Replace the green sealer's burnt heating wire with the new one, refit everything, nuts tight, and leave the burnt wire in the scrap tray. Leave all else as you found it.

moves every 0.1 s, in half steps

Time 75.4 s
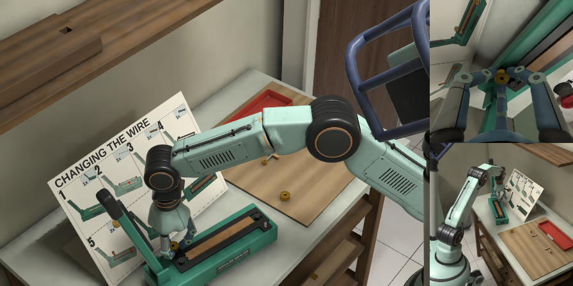C541 R464778477500600501580500439021t500482646i516510646m484509646e547691475

R500500500501406502500
R500500500502424499500
R501496502502456499500
R501494502500486500500
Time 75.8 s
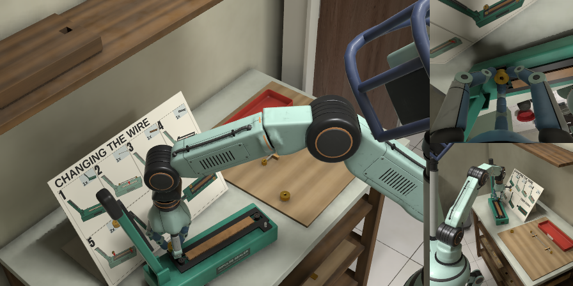C541 R464778477500600501598500480021t500482646i516509646m485509646e547690475

hold
Rt500511495i485491492m513493493
Rt500512494i484490491m514492492
Rt500513494i483489491m515491492
R500498500
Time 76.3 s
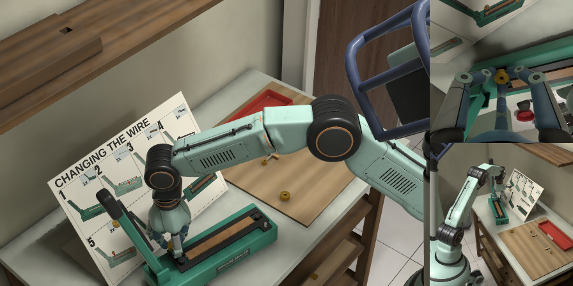C541 R464778477500600501598500481021t500482646i517509647m485509646e547690475

R501486502
R505476508500502500500t500511495i485491492m513493493
R525474531500514500500t500509496i487492493m511494495
R549478556500526500500m510494495
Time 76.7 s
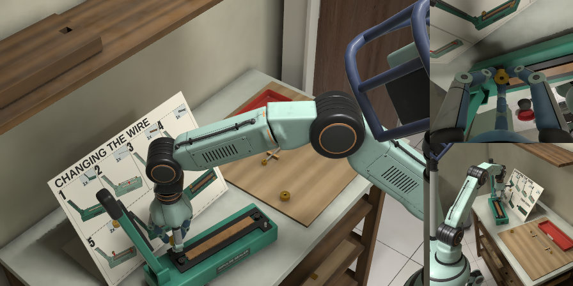C541 R466774480500600501597500477021t500481646i517509647m485509646e550687476

R563484574500532500500
R570492581500536500500m511493495
R572498584500538500500t500511495i485491492m512492493
R572498584499538498500t500512495i483490491m514491493
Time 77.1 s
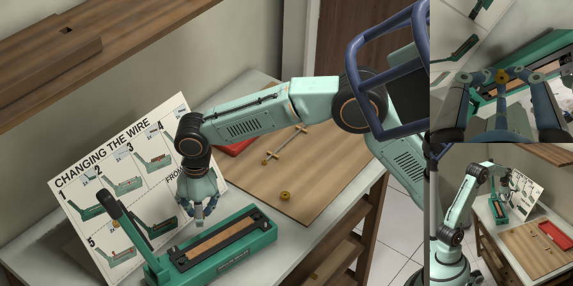C541 R481772497499600501588501452021t500481646i517509647m484509646e561678483

R570500585501538497500t500513494i483490490m515491492
R569500584502538499500
R571500583502536499500
R572498584500538500500
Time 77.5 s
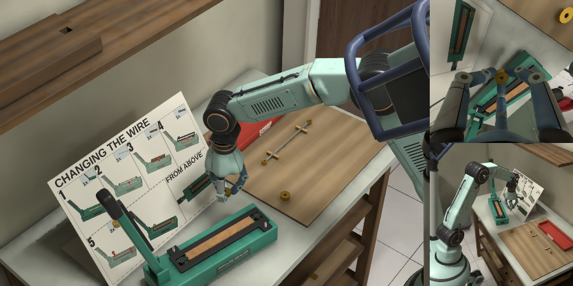C541 R495772513500600501573501432021t500481646i516509647m485509646e571673488

R569502584499538498500
R568510582501536497500
R566528579502534499500
R561548570502532499500
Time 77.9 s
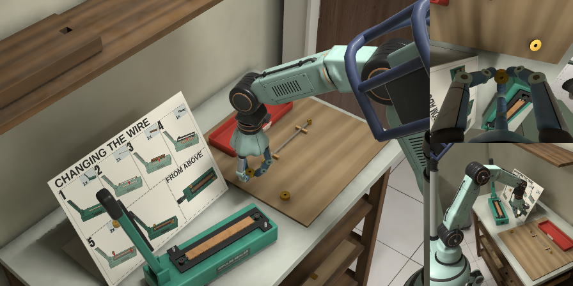C541 R511773531500600500552500414021t500481646i516509647m485509646e577671493

R546570551502524499500
R526580533502514499500
R513568516
R503544505502502499500
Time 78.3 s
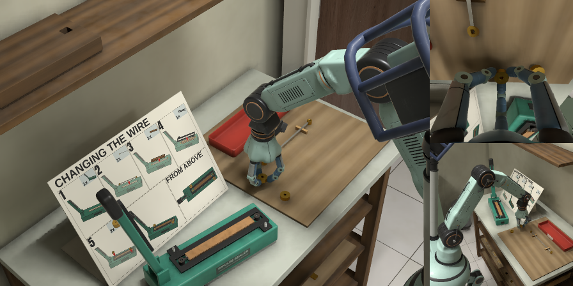C541 R519790541501600500537500407021t500481646i516509647m485509646e574675499

R501526502
R500514500t500509496i488493494m509494495
R500506500
hold
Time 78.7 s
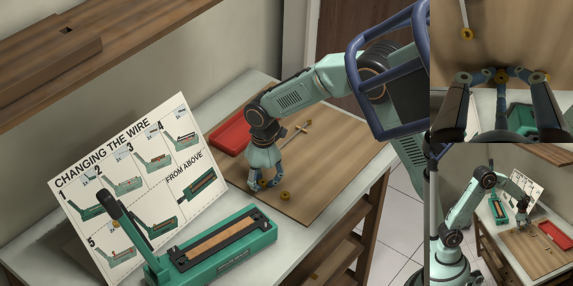C541 R519794541501600501537500407021t500481646i517509647m484509646e573676500

hold
R500502500t500505498i494496497m505497498
Rt500501500i499500500m501500500
Rt500498500i502501500m498501500
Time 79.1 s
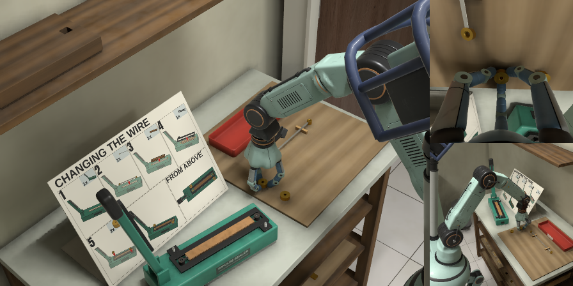C541 R519794541501600501537500407022t500481646i517509647m484509646e573676500

Rt500496500i504502500m497502500
Rt500494500i506503500m495503500
Rt500495500i506504500
Ri505503500m496503500
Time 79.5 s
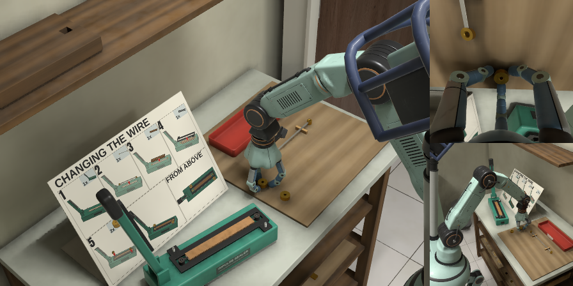C541 R520794541501600501537500407033t500475647i521512646m480512646e573676500

Ri504503500m496502500
R500496500
R500484500m498501501
R500466500t500504499i496497499m504498499
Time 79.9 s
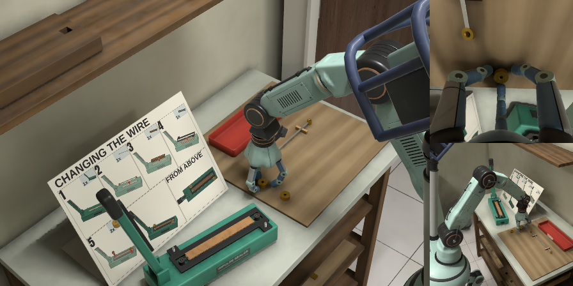C541 R520792541501600501537500407039t500474647i525515646m476514646e573676500

R499444498t500509497i489493496m511494496
R499430498t500502499i498499499m503499499
R502426499t500496501i502501501m497502501
R500438500
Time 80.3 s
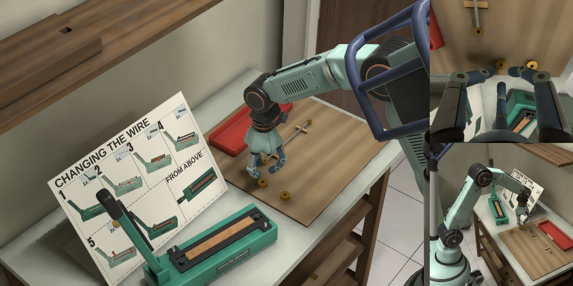C541 R520779541501600501537501407030t500477645i520512645m481511645e579671496

R500458500i502501502
R500480500
Rm499500501
R500498500
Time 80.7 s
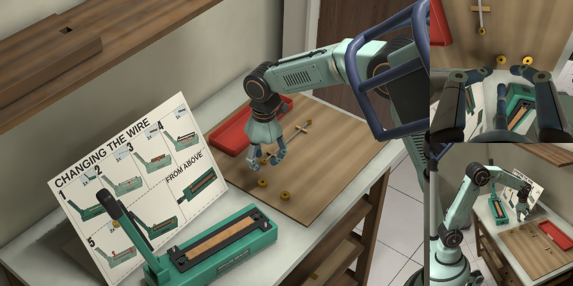C541 R520773541501600501537501407036t500474646i523513647m478513646e580670494

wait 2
Rt500497502i502501501m498501501
Rt500484505i514508504m486508504
Rt500465505i529517504m471517504
Rt500456500i541524499m459524499
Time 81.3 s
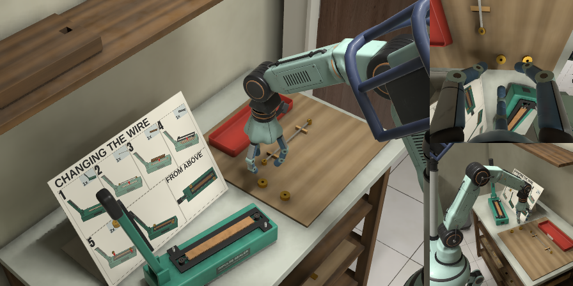C541 R520773541501600501537500407069t500456652i536521651m463521651e580670494

Rt500465496
Rt500480495i521512495m479512495
Rt500490497
Rt500495498
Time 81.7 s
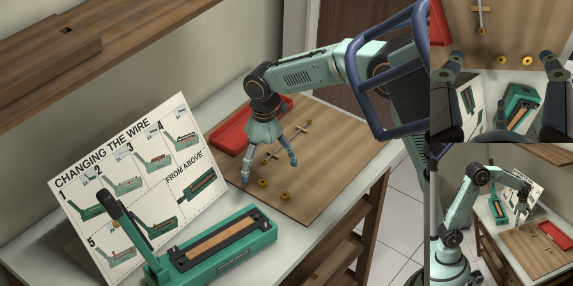C541 R520773541501600501537500407142t500420647i569540647m430540647e580670494

Rt500496499
hold
R498498497498506501500t500513500i490494500m510494500
R493492490498516501500
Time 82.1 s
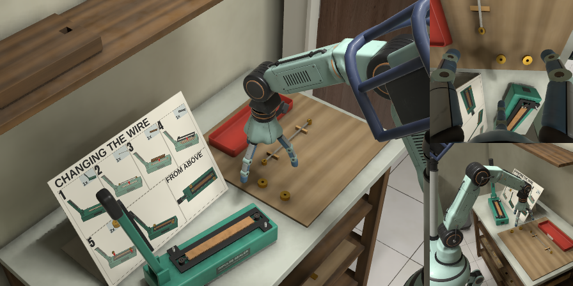C541 R519772540501600500535500406142t500420647i568539647m432539647e581670494

R487490480499534498500t500511499i491495499m509495499
R479492468498554497500t500507499i491495499m508495499
R474494460495566496500t500506500i491495500m509495500
R471496457495572496500t500506500i490494500m510494500
